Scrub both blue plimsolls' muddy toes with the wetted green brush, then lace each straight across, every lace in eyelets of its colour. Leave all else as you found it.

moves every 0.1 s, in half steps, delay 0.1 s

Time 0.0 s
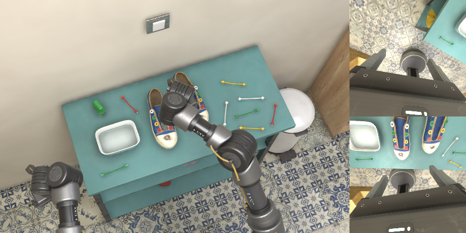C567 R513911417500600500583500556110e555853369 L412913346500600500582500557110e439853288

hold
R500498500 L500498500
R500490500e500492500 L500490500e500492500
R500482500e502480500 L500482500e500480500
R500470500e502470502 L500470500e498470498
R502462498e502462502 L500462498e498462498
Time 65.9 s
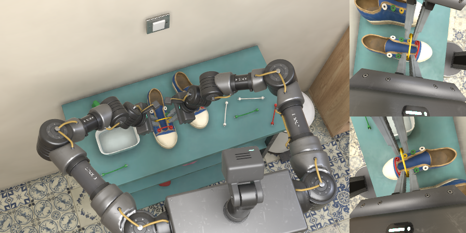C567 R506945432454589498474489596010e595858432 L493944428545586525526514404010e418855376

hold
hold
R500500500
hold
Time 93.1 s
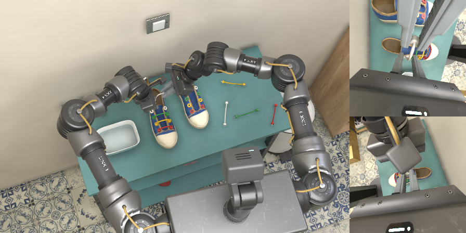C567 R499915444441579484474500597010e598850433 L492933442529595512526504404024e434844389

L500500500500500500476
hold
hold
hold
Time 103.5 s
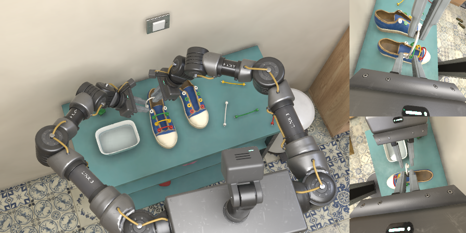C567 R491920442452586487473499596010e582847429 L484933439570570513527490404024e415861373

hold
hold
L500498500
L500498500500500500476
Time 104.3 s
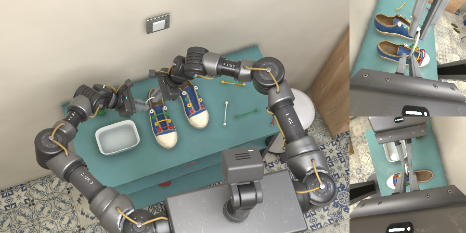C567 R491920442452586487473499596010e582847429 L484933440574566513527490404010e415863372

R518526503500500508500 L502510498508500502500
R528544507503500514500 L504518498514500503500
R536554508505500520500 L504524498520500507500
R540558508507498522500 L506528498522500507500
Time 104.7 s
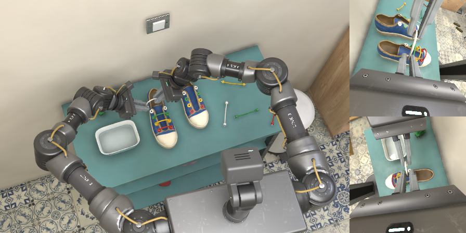C567 R493925442448584487473497596010e587852431 L484935439573566516526494404010e414864371

R542560508507498522500 L504528498522500509500
R538560508505498520500 L504526498520500507500
R534556506505500518500 L504524500516498505500
R524550505505500514500 L506522502510498504500
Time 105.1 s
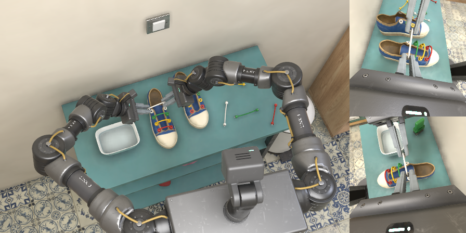C567 R501936444437577490472490596010e602864432 L485940439570567526526510404010e412868368

R510540504 L508520504
R498526502502500504500e502516496 L506512504
Re494502500 L502508500
hold
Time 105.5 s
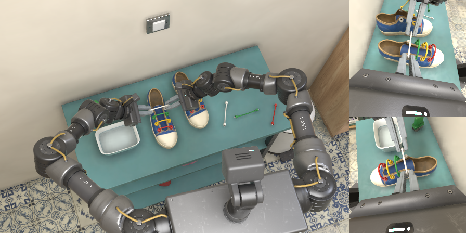C567 R504944445432573492473486595010e607872431 L487944440569566529527514405010e413870368

hold
hold
R502500500
hold
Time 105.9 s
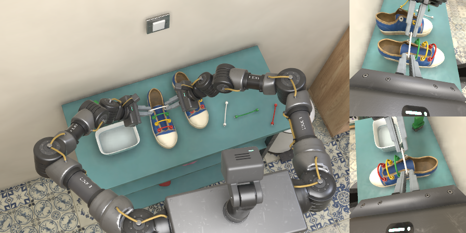C567 R503945445432573492473485595010e607872431 L487945440569566529527514405010e413871368

R500492500 L500492500
R500478500 L500478500
R496464498498500498500 L498468500e494474500
R488460497496500492500 L494472498496502500500
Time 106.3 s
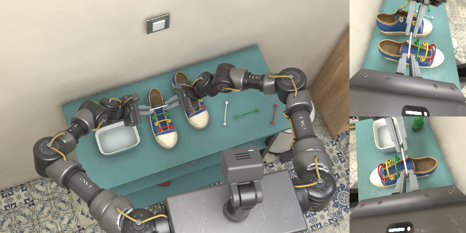C567 R503943445432572492473485595010e607871432 L487943440569567529527514405010e412870368

R478458495495500486500 L490476498492502500500
R474458493495500484500 L488480499490500500500
R470454491495500482500 L488478499490500500500
R472454491495502482500 L488476499490500500500
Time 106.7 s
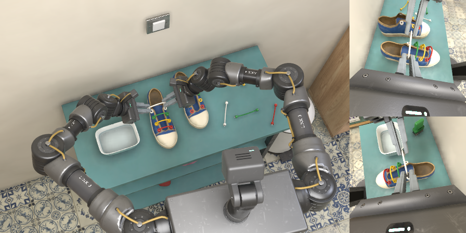C567 R500935444437577490473490596010e601863432 L485938439569568526526510404010e412865368

R472452493495502482500 L488474497490500500500
R474454493495502484500 L488476497490500500500
R474456493495500484500 L490480498490500500500
R476462493495500486500 L492484500492500500500
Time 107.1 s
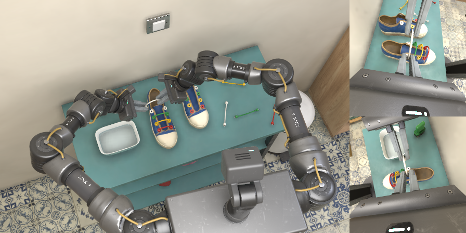C567 R494925443447584488473497596010e587852430 L482933439569570521527503404010e412860369

R482472497498500490500 L494490500494500500510
R492486498
R500494500500500498500
hold
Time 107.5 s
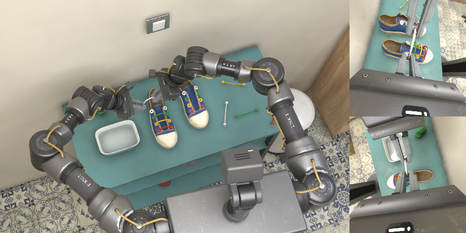C567 R491921442452587486473500596010e582848429 L481931439569570519527500404012e412859369

L502500500
hold
L498500498498500506500
L496500498497500516500
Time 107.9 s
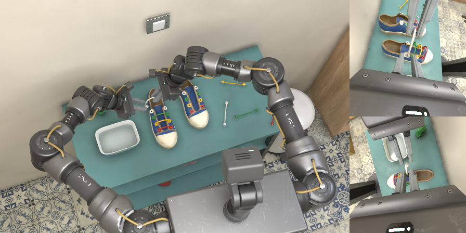C567 R491921442452587486473500596010e582848429 L482931439568570519527500404020e412859369

L496502498493500526505
L494504498492500534500
L492504496490500539500
L490502496490500541500
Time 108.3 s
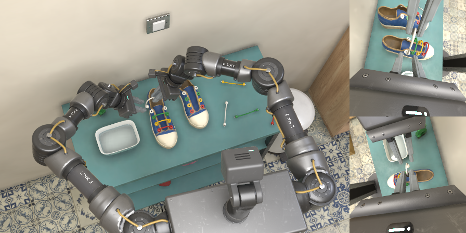C567 R491921442452587486473500596010e582848429 L481932439557580516527500404025e415854373

L490500496490500537503
L492500498491500530500
L494500498495500520500
hold
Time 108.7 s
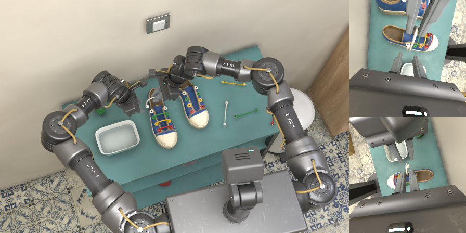C567 R491921442452587486473500596010e582848429 L479932438535593510527500404028e424846381

L498500500
hold
hold
hold
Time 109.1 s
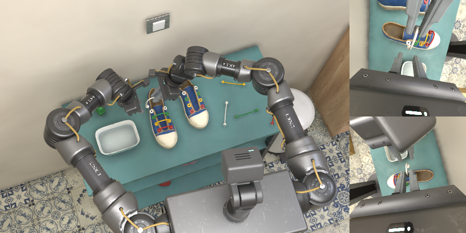C567 R491921442452587486473500596010e582848429 L478932438533594509526501404028e425845382

hold
hold
hold
hold
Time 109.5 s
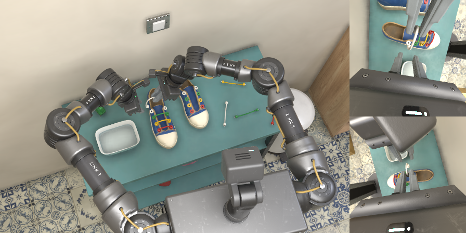C567 R491921442452587486473500596010e582848429 L478932438533594509526501404028e425845382

hold
L504500500500500492500
L508502502501498482500e483512487
L510504502505498472500
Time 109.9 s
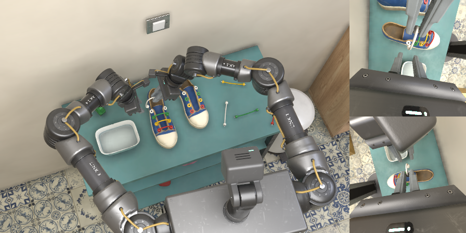C567 R491921442452587486473500596010e582848429 L479932438535593509527500404028e423846381

L512504501506498466497
L514504501506498462500
L514502503504498460496
L516502503506498458500
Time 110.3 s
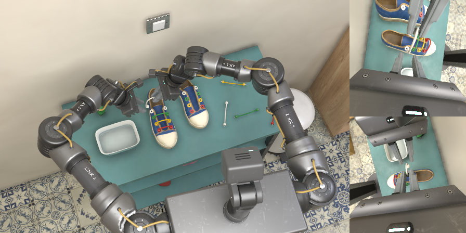C567 R491921442452587486473500596010e582848429 L481933439552584513528498404025e418852376

L514502505506498460500
L512502503504498462500
L510500504504498466500
L508500502503500472500
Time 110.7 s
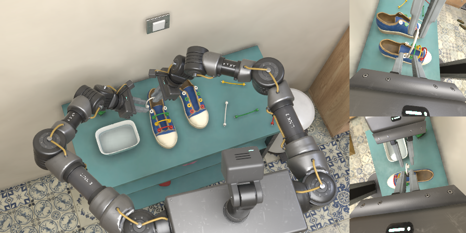C567 R491921442452587486473500596010e582848429 L483933439572567516528493404024e413863371

L506500500503500480500
hold
hold
hold
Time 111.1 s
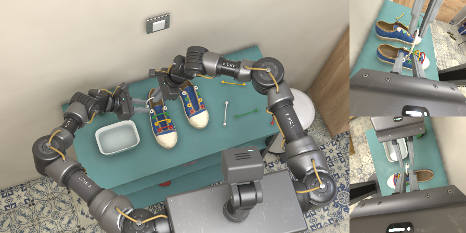C567 R491921442452587486473500596010e582848429 L484934439581556517527491404024e412869368

L500500500500500500476
hold
hold
hold
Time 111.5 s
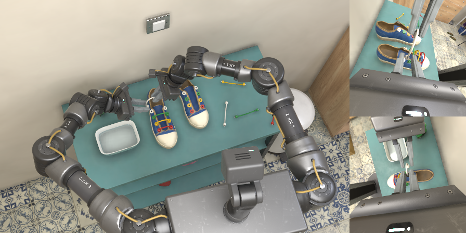C567 R491921442452587486473500596010e582848429 L484934440581555518527491404013e412869368

R502504500500500502500 L502500500
R512518501502500506500 L502506500504498504500
R522534505505500512500 L502512500508498508500
R534548506505500518500 L502520498515500513500
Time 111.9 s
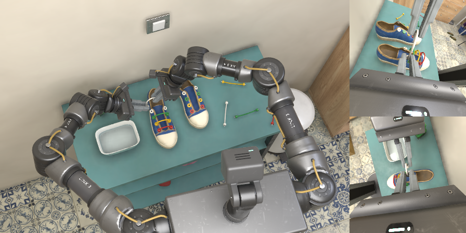C567 R492923442450586487473499596010e586851430 L485934440581556519527493404010e412869368

R538556508505498520500e575556515 L504524498517500517500
R540560508505498522500e577558511 L504528498517500519500
R538560508507498522500 L504526498517500519500
R536558508507500520500 L504524500515500517500
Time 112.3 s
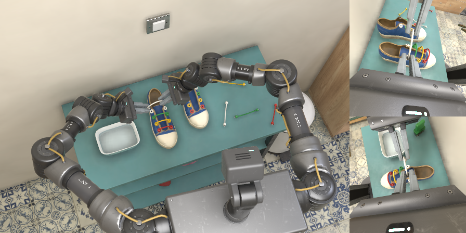C567 R498932443441580489472493596010e597859432 L485938439575562524527504404010e411869367

R530554507507500516500 L506522500511500514500
R516544503505500512500 L508522502e506500506
R502532502 L506518504
R496518502 L502512504500498502500
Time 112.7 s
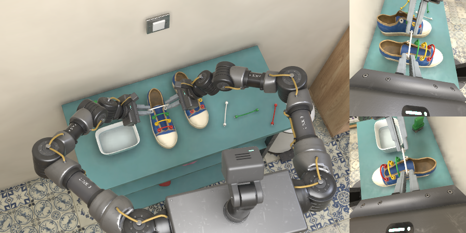C567 R504943445432573492473486595010e607871432 L487943439569566529526514405010e413870368

R498508500500500500500
hold
hold
hold
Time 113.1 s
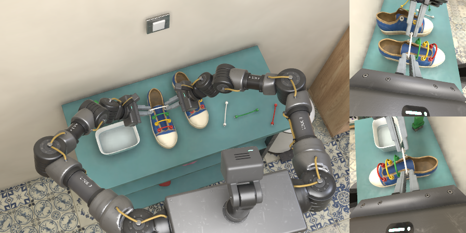C567 R503945445432572492473485595010e607872431 L487945440568567530527515405010e413870368

hold
R496504500 L504504502500502500500
R494508498 L506508504
R492512498500498498500 L508512504
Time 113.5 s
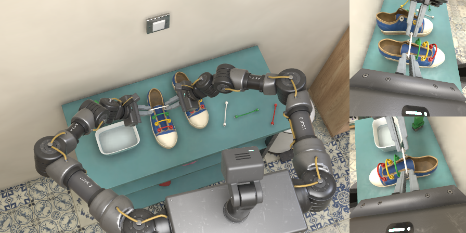C567 R503945445431572492473485595010e607872431 L487945440568567529527515405010e413870368

R492512500 L508512504
R490514500 L510516504
R490518498 L514518507
R486524501 L518524509500502498500
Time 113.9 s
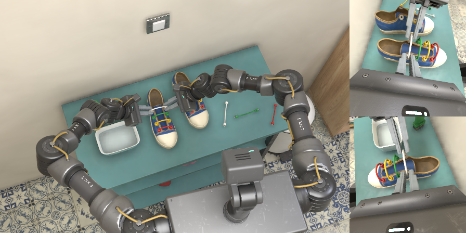C567 R502947445432573491472485595010e604873431 L487947441568567529526515405010e414871369

R484528501 L518526509
R486524501498500500500 L518524507
hold
hold
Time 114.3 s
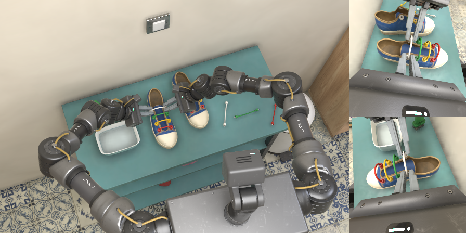C567 R501948445432573492473485595010e603874431 L488947441569566530526516405010e415873370

R494512500 L508512504498502500500
R500502502500500500510 L502500500500500500510
R500500502500500500505 L500498498500500500505
hold
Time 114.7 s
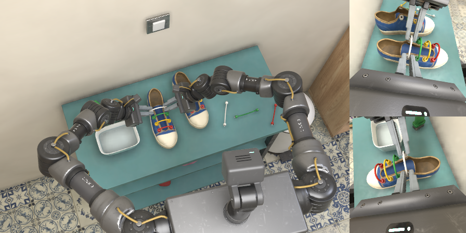C567 R501948445432572492473485595010e604874431 L488947441569566530526516405010e414873369

R500496498
hold
hold
hold
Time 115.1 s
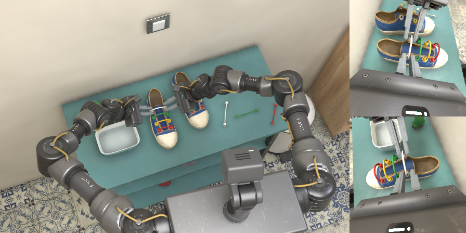C567 R502948445432573492473485595015e605874431 L488947441569566530526516405010e414872369

hold
R502498500 L498498498
R514490501 L486488495
R530476505502500498503 L476476491
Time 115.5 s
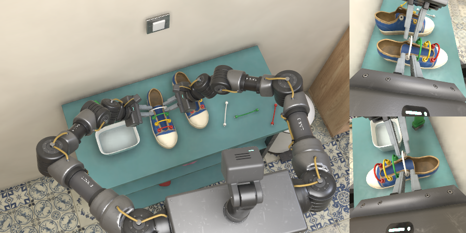C567 R502948445432573492473485595015e605874431 L488947441569566530526516405015e414872369

R542458508502498498500 L476454491498500502503
R551448512504496496500e543446510 L490440492496498504505
R575468513510488490500e548446508 L530440499489494513500
R601498511515482483500e554454504 L568454503481490521505e539444554
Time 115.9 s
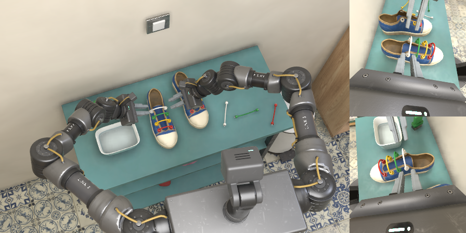C567 R509941446433574492472484595018e611868432 L484939439568567530527515405017e411867366

R617520511519478479500e560464499 L598466507477488527500e572444583
R621524512519478479504e556466497 L607478509475486529500e592446594
R621524512517478477500e552468496 L606492507477484531500
R617524511517476477505e546468496 L600504505479482531505
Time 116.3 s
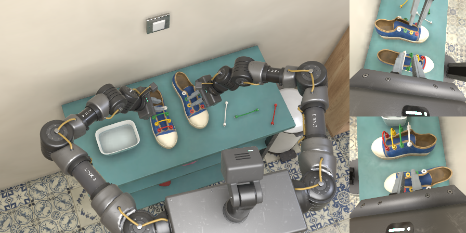C567 R529942449443582494458477588018e623860432 L500932440554580524532506406022e422857380

R617522511517474477500 L594516504479484529500
R617524511515474477500 L588522502481484527500
R619524511513476477500 L572522503485488523500
R619524511513474477504 L552516502491490516500
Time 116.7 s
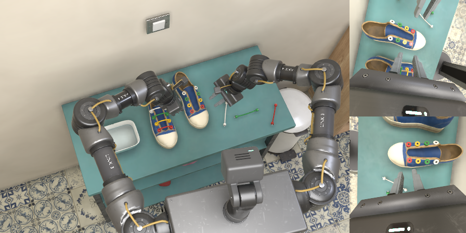C567 R552947451457590495440475576023e632855431 L518934441535592517542500409027e446852395

R617520511513474477500e538472490 L524508501
R617520511511474475500
R615520511511474475500
R617522511509472476503e538500488
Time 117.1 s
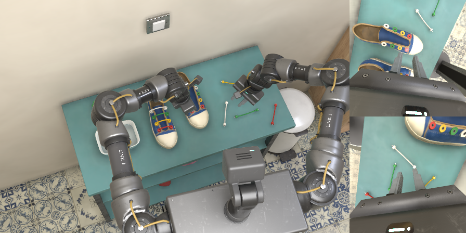C567 R575951454471596497425480563027e640850429 L525937442528595514546500411027e457852399

R619522511507472476500e535508486 L502500500
R619522511507474476500e541514486
R615522511507474478500e537512484
R605516509505476480500e535516484 Le496502500
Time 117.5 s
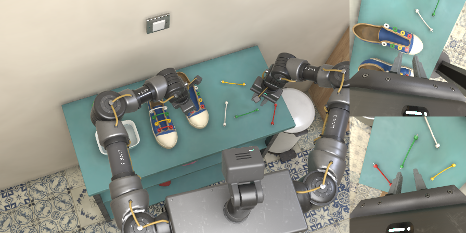C567 R601956456489599499411491545030e649851425 L525937442528595514546500411027e457852399

R584512508503480482500e526512491
R560510505501486486500 Le502492500
R532508501500492492500
hold
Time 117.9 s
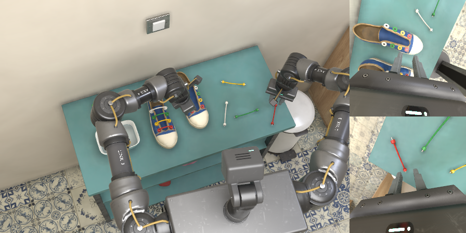C567 R616959457500600500406500533030e653854424 L525937442528595514546500411027e457851399

hold
hold
hold
hold
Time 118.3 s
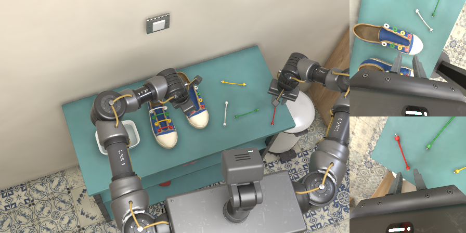C567 R616958458500600500406500533030e653853424 L525936442528595514546500411027e457851399

R500518500502492500497
R500534500502486500494
R500544500500484500500
R500538502500488500500
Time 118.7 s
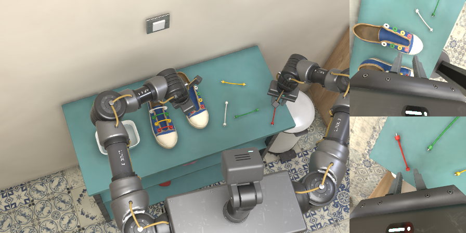C567 R616961457500600500404500529026e652855424 L525937442528595514546500411027e457851399

R500532500500492500500
R500524500502496500476
R500514498
hold
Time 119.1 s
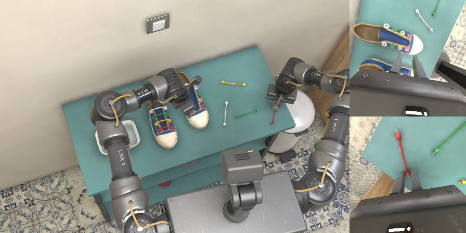C567 R616968458500600500403500523012e651859425 L525937442528595514546500411027e457851399

hold
R500500498
R498484496
R496464490
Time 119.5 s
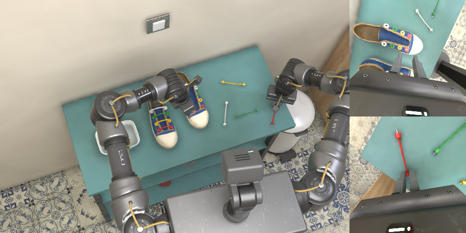C567 R616968458500600501403500523010e651859424 L525937442528595514546500411027e457851399

R489436486498502502500
R479420481496506504500
R451414482494514510500e508450496
R427422483491522514500e492460502
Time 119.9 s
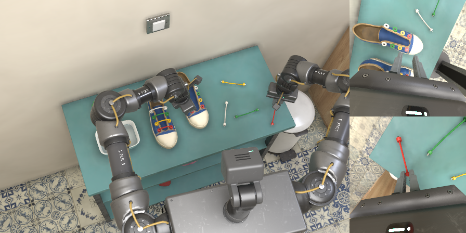C567 R614958455499600500403499524010e654853423 L525937442528595514546500411027e457851399

R403436488487530519500e474474511
R389450491483534521500
R384458493481536523500
R381460491479536523500
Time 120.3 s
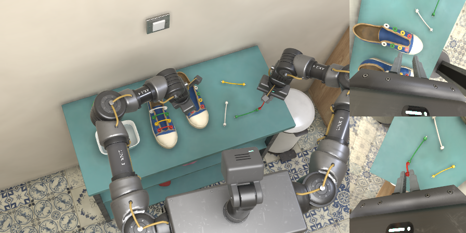C567 R598945453488599494409491542010e650848425 L525936442528595514546500411027e457851399

R386458493479536523500
R383458491477536521500
R384458493475534521500
R382456493475534519500e453508516
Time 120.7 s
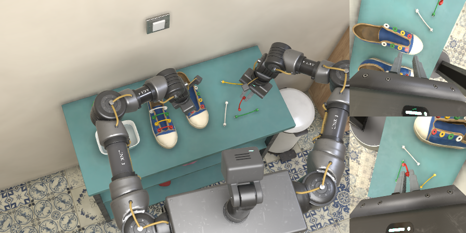C567 R575937451471594485424487564010e643850428 L525937442528595514546500411027e457851399

R386458493473532519500
R388456493473532517500
R398460493473528515500
R412466494477524513500
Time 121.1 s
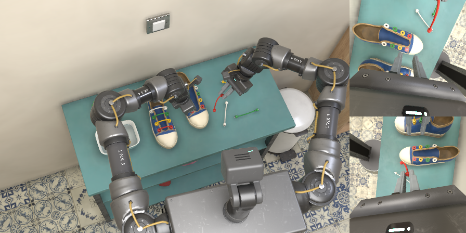C567 R553929450456587477442492581010e634852431 L525937442528595514546500411027e457851399

R434476495482518511500
R454482498488512509500
R476490499492506504500
hold
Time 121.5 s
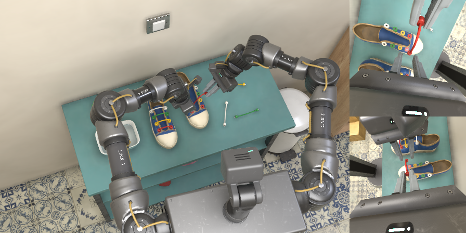C567 R539923449446580472453499588010e627855432 L525937442528595514546500411027e457851399

hold
hold
hold
hold
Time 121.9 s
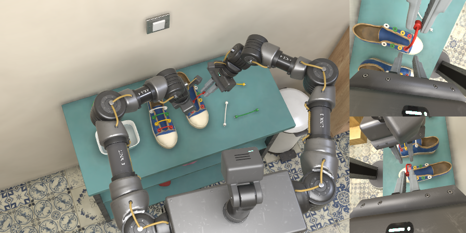C567 R538923449446579472454500589010e626855432 L525937442528595514546500411027e457851399

hold
hold
hold
hold
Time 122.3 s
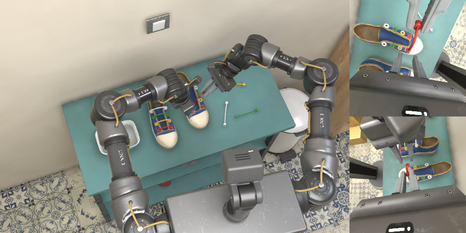C567 R538923449446579472454500589010e626855432 L525937442528595514546500411027e457851399

hold
hold
hold
hold
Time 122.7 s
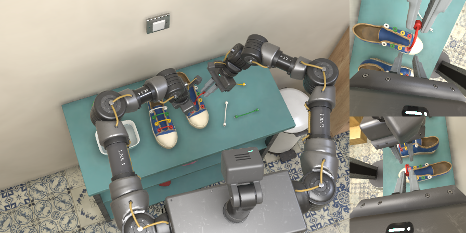C567 R538923449446579472454500589010e626855432 L525937442528595514546500411027e457851399

hold
hold
hold
hold
